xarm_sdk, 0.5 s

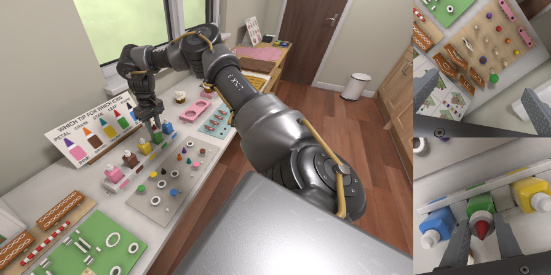R 624 -379 98, 0 0 -100, -4 100 0, 31. L 421 320 332, 0 0 -100, -72 69 1, 110. Base. Camera 101 -67 554, 45 -59 -67, -79 -61 0
right.set_servo_cartesian([624.4, -379.3, 98.5, -179.8, 0.1, -177.8])
right.set_gripper_position(239)
left.set_servo_cartesian([421.3, 320.4, 332.3, 179.7, -0.1, -133.6])
left.set_gripper_position(850)
base.move(0.0, 0.0, 0.0)

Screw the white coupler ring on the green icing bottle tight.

right.set_servo_cartesian([624.4, -378.7, 98.4, -179.8, 0.0, -175.0])
right.set_gripper_position(355)
left.set_servo_cartesian([421.2, 320.7, 332.3, 179.7, -0.1, -133.6])
base.move(-0.1, 0.0, 0.0)
